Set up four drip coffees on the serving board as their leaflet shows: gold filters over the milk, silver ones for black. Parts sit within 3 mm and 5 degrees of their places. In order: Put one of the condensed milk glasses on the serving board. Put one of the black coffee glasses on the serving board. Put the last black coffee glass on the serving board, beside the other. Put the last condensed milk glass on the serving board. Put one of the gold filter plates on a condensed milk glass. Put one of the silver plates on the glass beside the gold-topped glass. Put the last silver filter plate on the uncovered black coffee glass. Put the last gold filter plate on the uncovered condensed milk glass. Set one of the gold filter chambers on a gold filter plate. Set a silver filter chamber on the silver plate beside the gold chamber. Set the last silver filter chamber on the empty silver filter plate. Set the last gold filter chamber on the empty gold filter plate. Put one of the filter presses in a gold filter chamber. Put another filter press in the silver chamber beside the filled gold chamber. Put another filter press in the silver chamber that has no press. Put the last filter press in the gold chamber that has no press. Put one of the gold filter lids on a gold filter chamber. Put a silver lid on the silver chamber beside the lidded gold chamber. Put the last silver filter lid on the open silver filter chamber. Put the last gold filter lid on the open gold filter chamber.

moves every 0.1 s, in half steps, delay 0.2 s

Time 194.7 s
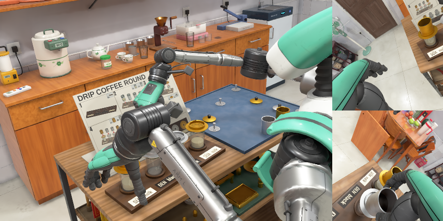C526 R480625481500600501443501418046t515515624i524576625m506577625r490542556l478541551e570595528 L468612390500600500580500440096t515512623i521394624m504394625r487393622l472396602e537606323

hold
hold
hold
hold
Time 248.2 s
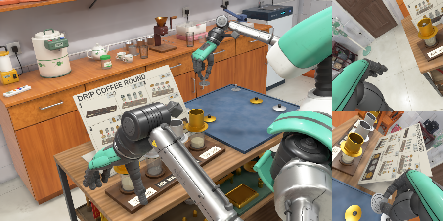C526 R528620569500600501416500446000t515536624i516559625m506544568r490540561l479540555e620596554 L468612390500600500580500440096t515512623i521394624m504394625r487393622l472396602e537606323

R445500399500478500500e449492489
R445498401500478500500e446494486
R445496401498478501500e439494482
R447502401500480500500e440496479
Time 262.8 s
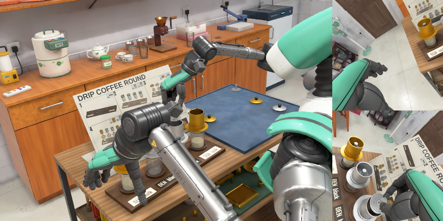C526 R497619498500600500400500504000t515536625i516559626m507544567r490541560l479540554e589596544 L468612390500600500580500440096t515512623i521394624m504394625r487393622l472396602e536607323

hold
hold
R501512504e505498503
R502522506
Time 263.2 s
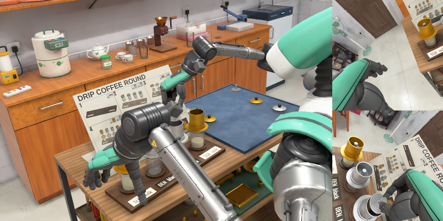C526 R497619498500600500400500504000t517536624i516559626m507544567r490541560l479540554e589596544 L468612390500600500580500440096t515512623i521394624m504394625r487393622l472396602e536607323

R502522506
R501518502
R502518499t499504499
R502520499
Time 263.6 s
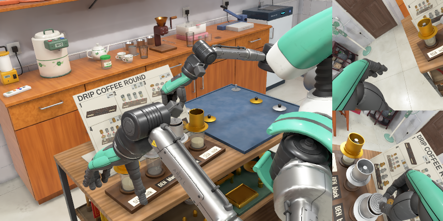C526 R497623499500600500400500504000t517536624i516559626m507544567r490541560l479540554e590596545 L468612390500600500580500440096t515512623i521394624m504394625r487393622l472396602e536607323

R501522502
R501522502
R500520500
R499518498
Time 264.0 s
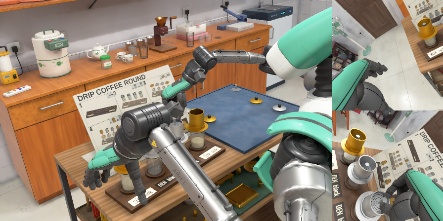C526 R498627499500600500400500504000t516536624i516559626m507544567r490541560l479540554e591599545 L468612390500600500580500440096t515512623i521394624m504394625r487393622l472396602e536607323

R500512500
R502508499t500504499i500496499
Rt500501500i500499500
Rt500499500i500501500
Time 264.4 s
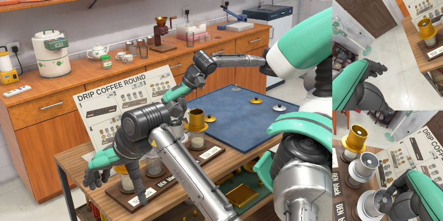C526 R497631499500600500400500504000t516536624i516559626m507544567r490541560l479540554e591600546 L468612390500600500580500440096t515512623i521394624m504394625r487393622l472396602e536607323

Rt500499500i500501500
Rt500498500i500502500
hold
Rm500500501r500500501l500500501
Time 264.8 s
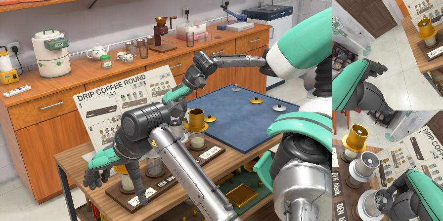C526 R498631499500600500400500504002t516534624i516560626m507544567r490541560l479540554e591601546 L468612390500600500580500440096t515512623i521394624m504394625r487393622l472396602e536607323

Rm500500502r500500502l500499502
Rl500499502
Rm500500502r500500502l500500502
Rm500500502r500500502
Rm500500502l501500501
hold
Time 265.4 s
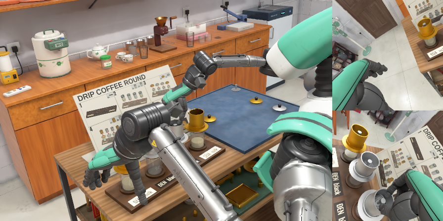C526 R498631499500600500400500504004t516533624i516562626m507543570r490541563l478540557e591601546 L468612390500600500580500440096t515512623i521394624m504394625r487393622l472396602e536607323

R500496500
R501476502
R507454510500502500500m500500501
R529454536500506500500m500500502r500499501l500500501
R550472561500510500500t499497500i499501499r500500502e560488527
R564486580500514500500t499494500i499505499m499500502r500500502l500500502
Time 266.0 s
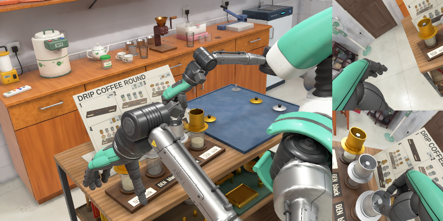C526 R498626499500600500400500505004t516533624i516562626m507543572r490541564l479540558e592599546 L468612390500600500580500440096t515512623i521394624m504394625r487393622l472396602e536607323

R570492586500516500500
R569498589500518500500t500497500
R565500590500520500500
R563500590501520498500e582504512
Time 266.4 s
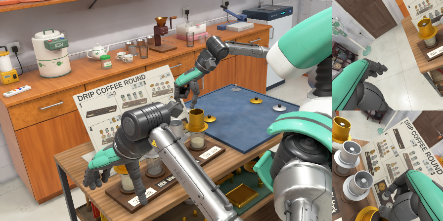C526 R510622514500600500401500514011t515528624i515565625m506544574r490540566l479540559e607598552 L468612390500600500580500440096t515512623i521394624m504394625r487393622l472396602e536607323

R561500593501522498500e581498506
R558498594499524498500
R556500596499524498500
R554500597500524500500
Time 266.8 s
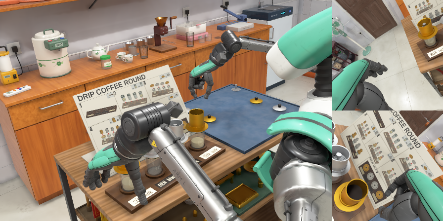C526 R524622533500600500404499528012t515528624i515566625m506544574r490540566l479540560e625599554 L468612390500600500580500440096t515512623i521394624m504394625r487393622l472396602e536607323

R552500597502526499500
R551500600502528499500
R549500600499528498500
R547498599500528500500
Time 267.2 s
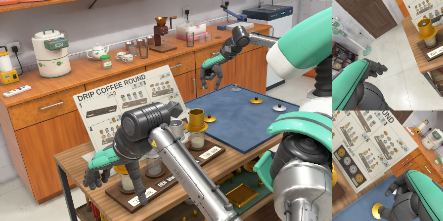C526 R535622554500600500411500545012t515528624i515566625m506544574r490540566l479540560e638601553 L468612390500600500580500440096t515512623i521394624m504394625r487393622l472396602e536607323

R547498599502528499500
R547500601502528499500e521494494
R545500602500528500500
R543498602500528500500
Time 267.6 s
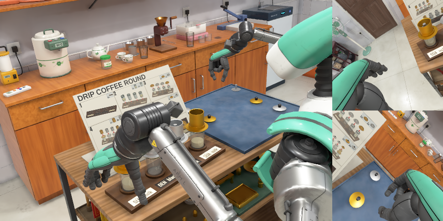C526 R545622575500600500422500563012t515528624i515566625m506544574r490540566l479540560e646601552 L468612390500600500580500440096t515512623i521394624m504394625r487393622l472396602e536607323

R543500602502526499500
R541500603502526499500
R541500603502526499500
R539500601502526499500
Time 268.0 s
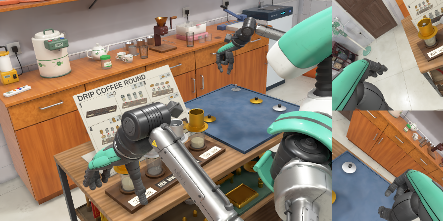C526 R555622596500600500436500577012t515528624i515566625m506544574r490540566l479540560e647601551 L468612390500600500580500440096t515512623i521394624m504394625r487393622l472396602e537606323

R539502603502526499500
R539508601502524499500e473494506
R539516601502524499500e465490508
R538526599502522499500
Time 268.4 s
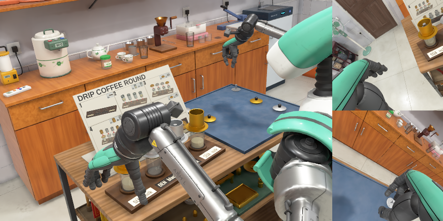C526 R563623618500600499451501587012t515528624i515566625m506544574r490540566l479540560e643601552 L468612390500600500580500440096t515512623i521394624m504394625r487393622l472396602e537606323

R535540594502522501500
R530558583504520501500
R524574570504518499500
R517582551502516499500
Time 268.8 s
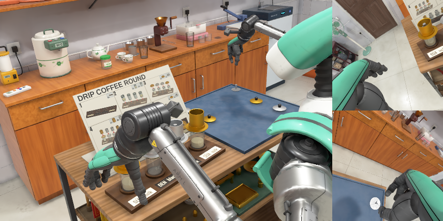C526 R572629638500600499466501594012t515528624i515566625m506544574r490540566l479540560e635600554 L468612390500600500580500440096t515512623i521394624m504394625r487393622l472396602e536607323

R511582532502512499500
R504572515504508499500
R500554506502506499500
R499530502
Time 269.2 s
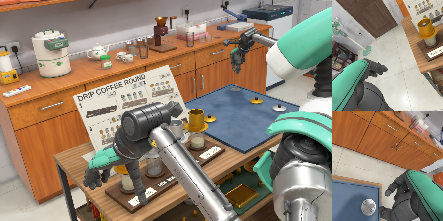C526 R576645650501600499477501597012t515528624i515566625m506544574r490540566l479540560e627604554 L468612390500600500580500440096t515512623i521394624m504394625r487393622l472396602e536607323

hold
hold
hold
hold
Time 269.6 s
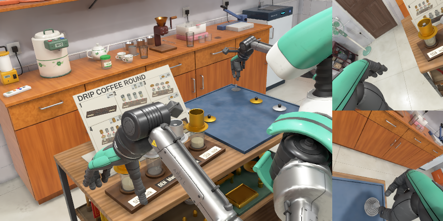C526 R576653651501600500480500598012t515528624i515566625m506544574r490540566l479540560e626607554 L468612390500600500580500440096t515512623i521394624m504394625r487393622l472396602e536607323

hold
R502512499
R503526497
R503532497
R504530499t500502500i500499500
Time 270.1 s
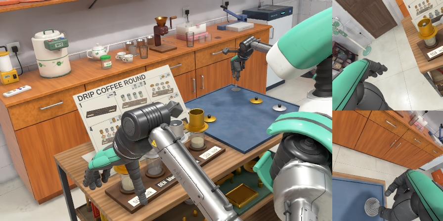C526 R576653651501600500480500598012t515528624i515566625m506544574r490540566l479540560e626608554 L468612390500600500580500440096t515512623i521394624m504394625r487393622l472396602e536607323

R500524500t500504499
R500520500t501506499i501497500m500500497r500500498l500500498
R499514498t500499500i500500501m501500500r499500500l500499500
R500510500t500502500i500497500m500500499r500500499l500500499
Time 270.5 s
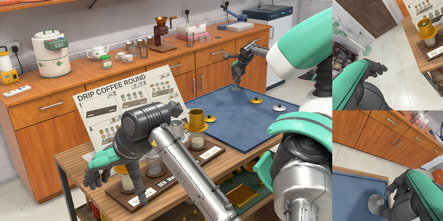C526 R577660650501600500480500598010t515529624i515565625m506544574r490540566l479540560e627610554 L468612390500600500580500440096t515512623i521394624m504394625r487393622l472396602e536607323

Rt499498501i499499500m500500502r500500501l500500501
R500502500t500499501
Rm500500501
Rt500505500i500495500
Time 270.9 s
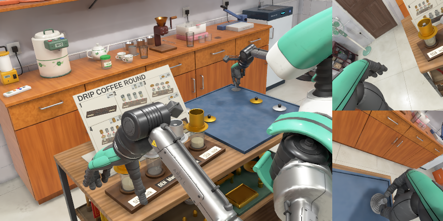C526 R576662650501600500480500598007t515531624i515563625m506543573r490540565l478539559e626611554 L468612390500600500580500440096t515512623i521394624m504394625r487393622l472396602e536607323

Rt500507499
Rt500506500i501495500
Rt500505500i501495500
Rt501503499i501496499m500500499l501500499
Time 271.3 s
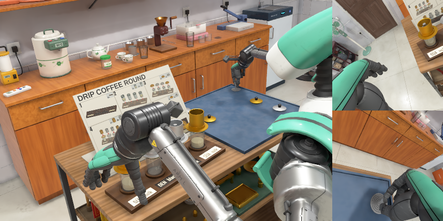C526 R576662650501600500480500598002t515535624i516560626m506543574r490540566l478539560e626611554 L468612390500600500580500440096t515512623i521394624m504394625r487393622l472396602e536607323

Rt501504498i501495498m500500497r500500497l501500498
Rt501506498i501493498l501500497
Rt500508498m500500497r500500497
Rm500500497r500500497l500500498
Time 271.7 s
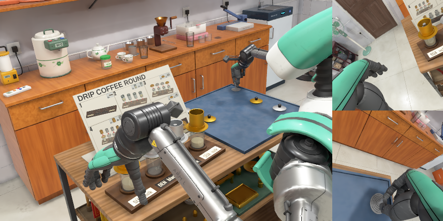C526 R577662650501600500480500598001t515535624i516558626m506544572r490540564l479539558e627611554 L468612390500600500580500440096t515512623i521394624m504394625r487393622l472396602e536607323

hold
Ri501493498m500500497r500501498l500501498
R500486500
R499462498500498500500
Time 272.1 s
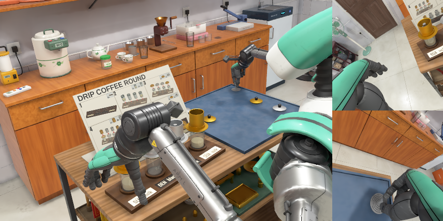C526 R576662650501600500480500598000t515536625i516558626m506544569r490540561l479539556e627611554 L468612390500600500580500440096t515512623i521394624m504394625r487393622l472396602e536607323

R499432496500492500500
R495410491500486500500e513466501
R492400479500482500500e519462501
R487398468500478500500
